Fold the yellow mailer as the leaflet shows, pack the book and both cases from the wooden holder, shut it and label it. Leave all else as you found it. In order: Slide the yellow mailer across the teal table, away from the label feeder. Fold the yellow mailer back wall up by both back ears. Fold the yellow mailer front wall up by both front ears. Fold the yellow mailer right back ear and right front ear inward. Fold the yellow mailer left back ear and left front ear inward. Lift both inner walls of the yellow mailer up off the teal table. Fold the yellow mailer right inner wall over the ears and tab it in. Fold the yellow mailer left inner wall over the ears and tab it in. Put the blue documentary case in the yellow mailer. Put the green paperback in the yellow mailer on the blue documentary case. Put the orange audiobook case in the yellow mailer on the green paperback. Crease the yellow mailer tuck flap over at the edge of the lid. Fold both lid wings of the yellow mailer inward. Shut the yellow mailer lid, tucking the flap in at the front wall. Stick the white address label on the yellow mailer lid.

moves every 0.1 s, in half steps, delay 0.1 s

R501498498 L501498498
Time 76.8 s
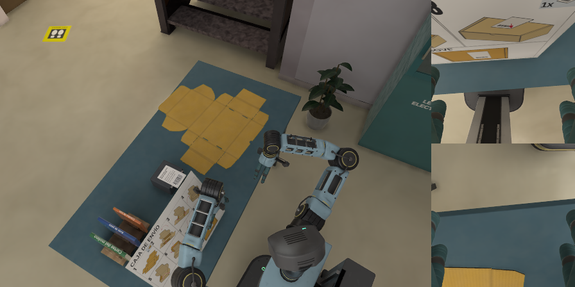C558 R548809408500600500444500417112t519434631i519566631m481566631r481434631e620775397 L489804356500600500556500583112t519566631i519434631m481434631r481566631e470763283

R501496498
R501490498e500492500 L501492498e501494503
R501482496e500484500 L501482496e500484500
R501472496e500472500 L500472496e500472500
R501462496e499462502 L500462496e500462500
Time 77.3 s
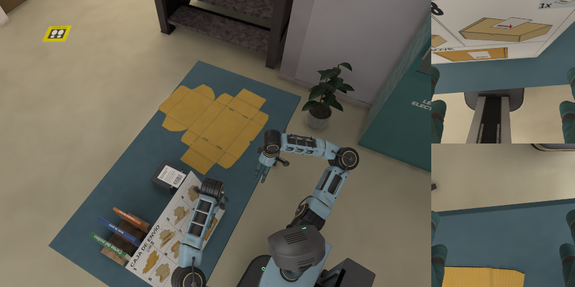C558 R548807408500600500444500417112t519434631i519566631m481566631r481434631e620773397 L489802356500600500556500583112t519566631i519434631m481434631r481566631e470760283

R501452498e499452502 L499452497e499454502
R501442498e497444501 L501442498e501446503
R501434498e498438499 L501434498e503442503
R500432496e499436497 L501432496e504440501
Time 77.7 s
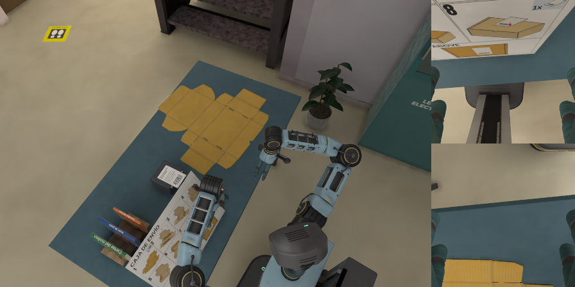C558 R548799408500600500444500417112t519434631i519566631m481566631r481434631e620764397 L489794356500600500556500583112t519566631i519434631m481434631r481566631e470752283

R500432496e499436497 L501434496e504442501
R499438497e498440499 L501438496e502444501
R501440498e500442500 L501442498e501444503
R501442498e500444500 L501442498e501444503
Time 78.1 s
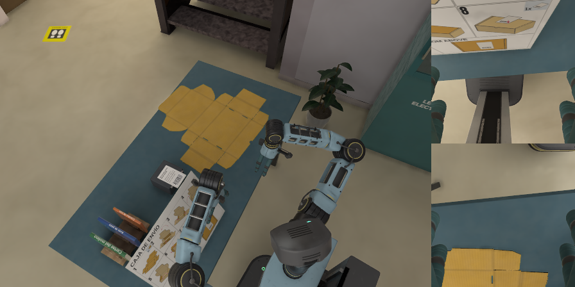C558 R548789408500600500443500418112t519434631i519566631m481566631r481434631e620754397 L489784356500600500556500583112t519566631i519434631m481434631r481566631e471743283

R501444496e500446500 L499446497e499444502
R501444496e500444500 L500444496e500444500
R501442496e500442500 L500442496e500444500
R501442498e500442500 L501442496e501444503
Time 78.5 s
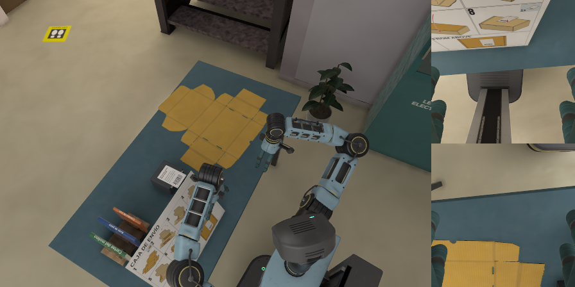C558 R548780408500600500444500417112t519434631i519566631m481566631r481434631e620745397 L489775356500600500556500583112t519566631i519434631m481434631r481566631e471734283

R501440498e498442499 L501440498e501444503
R501442498e499444502 L501442498e501444503
R501440496e499442502 L501440498e501444503
R500440496e500442500 L501440496e502442501
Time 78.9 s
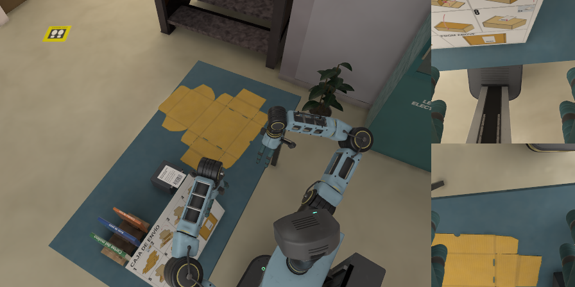C558 R548770408500600500444500417112t519434631i519566631m481566631r481434631e620736397 L489765356500600500556500583112t519566631i519434631m481434631r481566631e471724284

R500444496e500444500 L501446496e500446500
R500444496e500444500 L500444496e500446500
R501446496e499446502 L500446496e499446502
R501444498e499444502 L500442496e499444502
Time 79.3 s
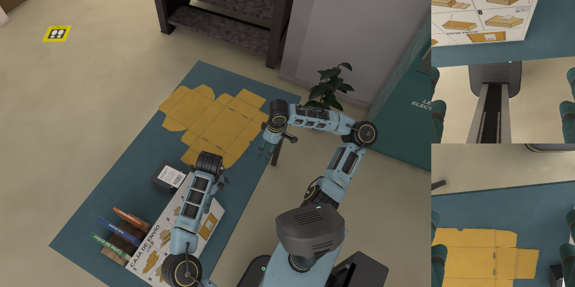C558 R548761408500600500444500417112t519434631i519566631m481566631r481434631e620727397 L489756356500600500556500583112t519566631i519434631m481434631r481566631e471715283

R501442498e499444502 L501442496e501444503
R501440498e500442500 L501442498e501444503
R501438496e498440499 L501440498e501444503
R501440496e500442500 L501442496e501442503
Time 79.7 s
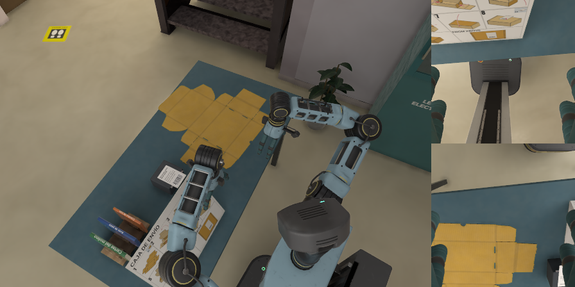C558 R548752408500600500444500417112t519434631i519566631m481566631r481434631e620718397 L489747356500600500556500583112t519566631i519434631m481434631r481566631e471706283

R501442496e500442500 L501442496e502442501
R501444496e500444500 L501444496e502444501
R501444496e500444500 L500444496e501446503
R501442496e497444501 L500444496e501446503
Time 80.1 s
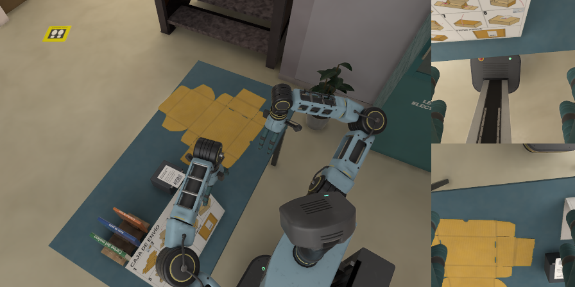C558 R548743408500600500444500417112t519434631i519566631m481566631r481434631e620708397 L489738356500600500556500583112t519566631i519434631m481434631r481566631e471697283

R500444496e497444501 L500444496e499446502
R499446497e499446502 L501446496e499446502
R499452497e499450502 L501450496e499448502
R501458496e501456503 L501460498e497452501
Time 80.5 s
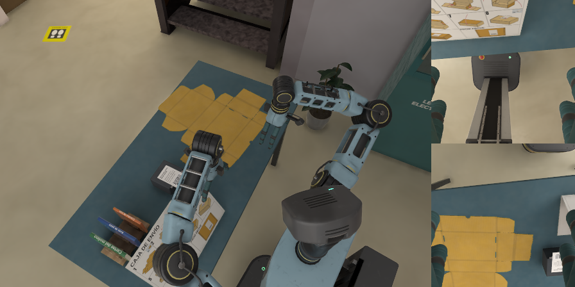C558 R548734408500600500444500417112t519434631i519566631m481566631r481434631e620700397 L489729356500600500556500583112t519566631i519434631m481434631r481566631e470688283

R501468496e501468503 L501470498e497464501
R501478496 L501480496
hold
L500494496
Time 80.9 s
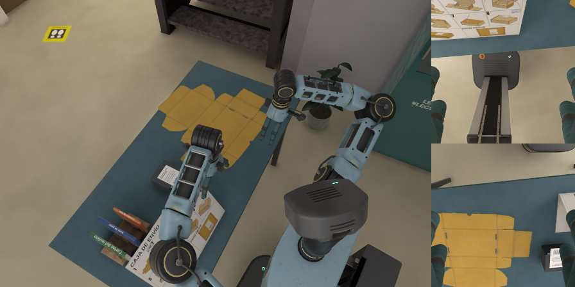C558 R548730408500600500444500417112t519434631i519566631m481566631r481434631e620696397 L489725356500600500556500583112t519566631i519434631m481434631r481566631e470683283

hold
hold
hold
B500499500
B501496500
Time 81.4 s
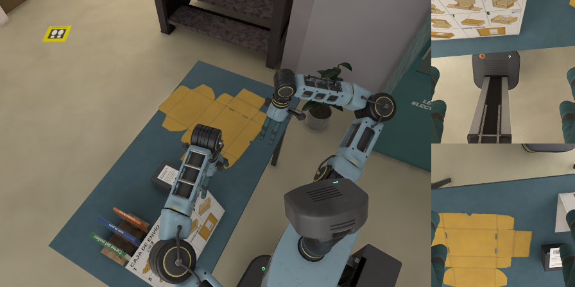C558 R548729408500600500444500417112t519434631i519566631m481566631r481434631e620695397 L489724356500600500556500583112t519566631i519434631m481434631r481566631e470683283

B502491501
B503486501
B504481502
B505476502
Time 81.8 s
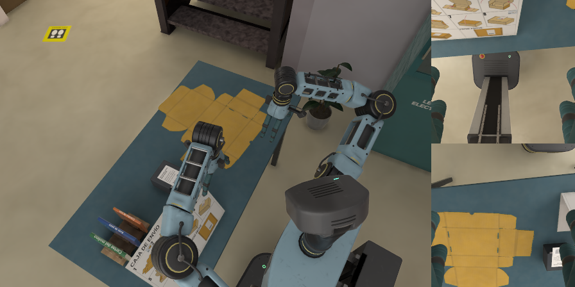C558 R549729412500600500444500417112t519434631i519566631m481566631r481434631e622696403 L491724361500600500556500583112t519566631i519434631m481434631r481566631e472683288

B506471502
B507467502
B508463503
B509459504
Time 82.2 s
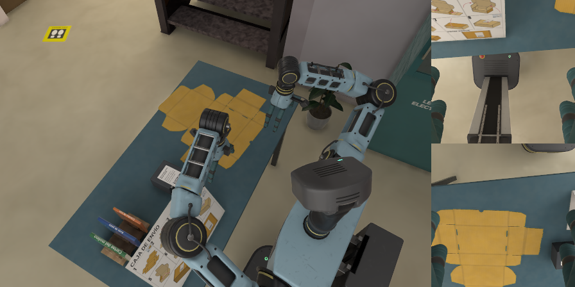C558 R554729425500600500444500417112t519434631i519566631m481566631r481434631e626695416 L496724373500600500556500583112t519566631i519434631m481434631r481566631e477683300

B509455504
B510451504
B511448504
B512445505
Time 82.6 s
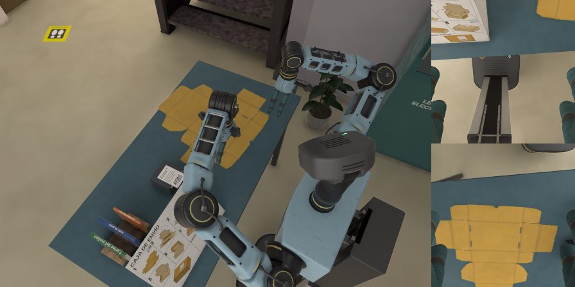C558 R560729444500600500445500416112t519434631i519566631m481566631r481434631e633695435 L502724391500600500555500584112t519566631i519434631m481434631r481566631e485683318

B512442505
B512440505
B512439505
B513438505
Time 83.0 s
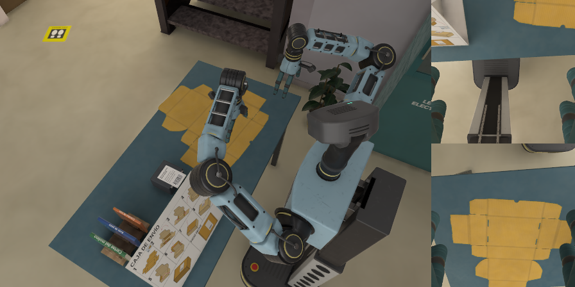C558 R567729467500600500447500415112t519434631i519566631m481566631r481434631e640695459 L511724414500600500553500585112t519566631i519434631m481434631r481566631e494683340

B514436505
B514435505
B513435505
B513436505
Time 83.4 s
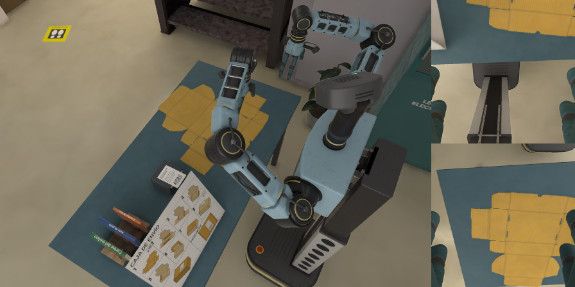C558 R574729489500600500448500415112t519434631i519566631m481566631r481434631e646695479 L518724435500600500552500585112t519566631i519434631m481434631r481566631e501683358

B514437506
B514438506
B513439505
B512440504
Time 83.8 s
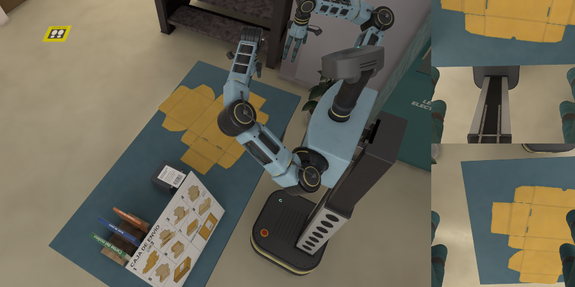C558 R581729517500600500449500414112t519434631i519566631m481566631r481434631e655695512 L527724462500600500551500586112t519566631i519434631m481434631r481566631e512683388

B512443505
B511445505
B511448504
B510451504
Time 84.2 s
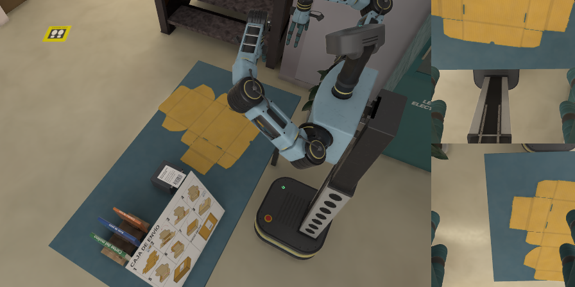C558 R588729540500600500450500413112t519434631i519566631m481566631r481434631e661695535 L534724483500600500550500587112t519566631i519434631m481434631r481566631e520683409

B509456504
B508459503
B508463503
B507467503
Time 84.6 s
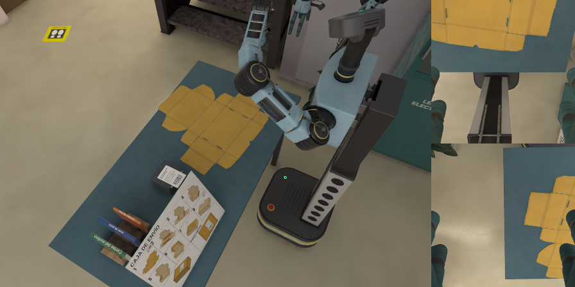C558 R592729556500600500451500413112t519434631i519566631m481566631r481434631e665695552 L538724499500600500549500587112t519566631i519434631m481434631r481566631e526683425

B506472503
B505477502
B504482501
R500498494 B503487501
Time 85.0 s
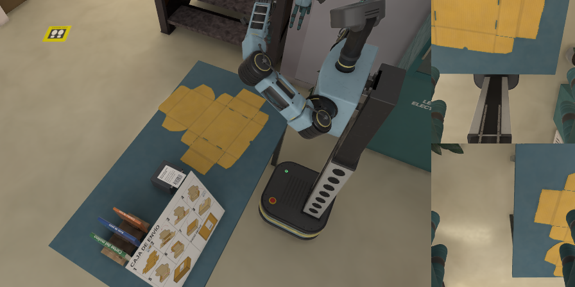C558 R594729566500600500452500412112t519434631i519566631m481566631r481434631e668695562 L541724509500600500548500588112t519566631i519434631m481434631r481566631e529683434

B502491501
hold
hold
hold
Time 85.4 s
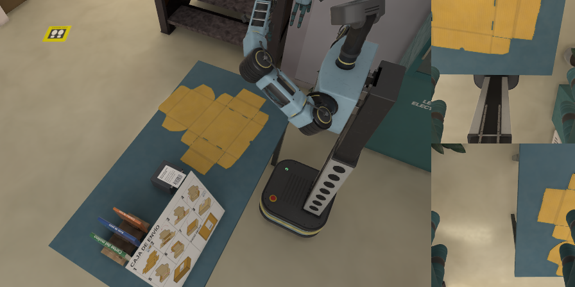C558 R595729568500600500452500412112t519434631i519566631m481566631r481434631e668695565 L542724511500600500548500588112t519566631i519434631m481434631r481566631e529683436

hold
hold
hold
hold
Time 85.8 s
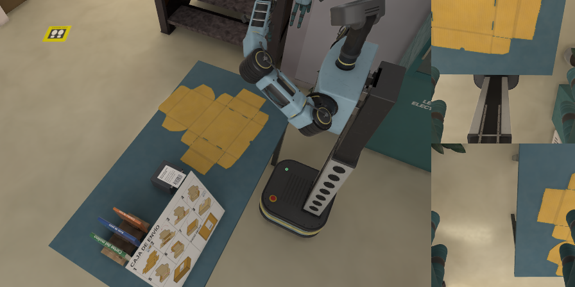C558 R595729568500600500452500412112t519434631i519566631m481566631r481434631e668696565 L542724511500600500548500588112t519566631i519434631m481434631r481566631e530683436

L506502500501500496500
L517508505504500489500
L536516517512498477500
L559522530516496461500
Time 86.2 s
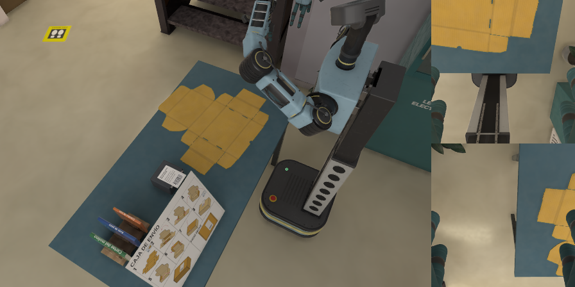C558 R595729568500600500452500412112t519434631i519566631m481566631r481434631e668695565 L544726512505600502548496588112t519566631i519434631m481434631r481566631e529685437

L582524542522492444500
L604518553525486426500
L621502559528480410500
L627476564529470391500
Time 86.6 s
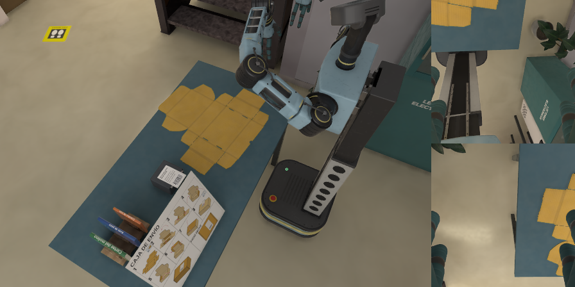C558 R595729568500600500452500412112t519434631i519566631m481566631r481434631e668695565 L560729521539591515536470588112t519566631i519434631m481434631r481566631e525694438

L621444568525460374500
L598408572519450357500
L554380574509442340500
L491362576497434326500
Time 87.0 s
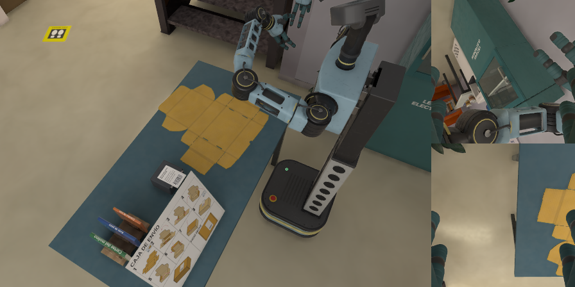C558 R595729568500600500452500412112t519434631i519566631m481566631r481434631e668695565 L578716533582541539483452586112t519566631i519434631m481434631r481566631e520713439

L416370574483428312500
L343404568468428302500
L285464558454432294500
L248540547442438285500
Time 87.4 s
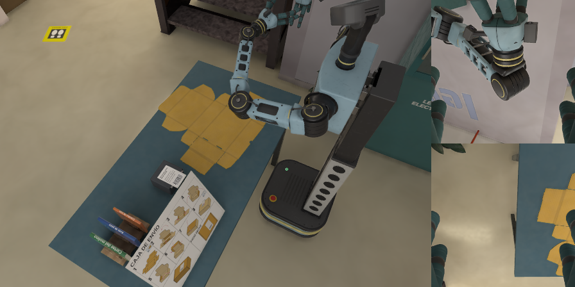C558 R595729568500600500452500412112t519434631i519566631m481566631r481434631e668696565 L560697546562466571429515569112t519566631i519434631m481434631r481566631e521740434

L250606537434448279500
L286646528430460282500
L342650518432472294500
L401634510436480310500
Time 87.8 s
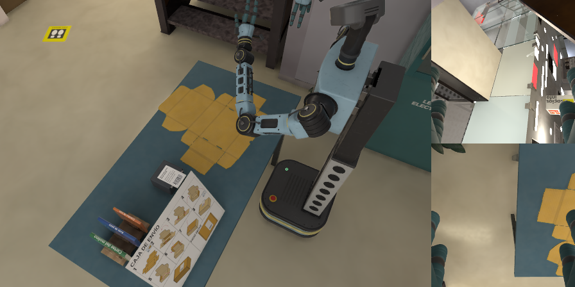C558 R595729568500600500452500412112t519434631i519566631m481566631r481434631e668696565 L521714553492466594489594533112t519566631i519434631m481434631r481566631e531761430

L449616497439484325500e544528529
L485610483440486338500e533512535
L506616468438482348500e523500533
L511638451434472355500e517496528
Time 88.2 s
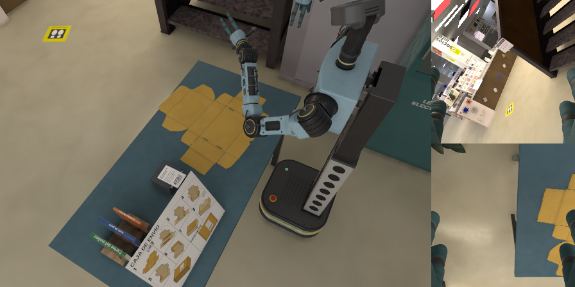C558 R595729568500600500452500412112t519434631i519566631m481566631r481434631e668695565 L515734552475517595571570506112t519566631i519434631m481434631r481566631e537764434

L493688426419454358500e508494518
L459748393406432365500e497496503
L428782363398416383500e489496491
L411776341403408409500e482496480
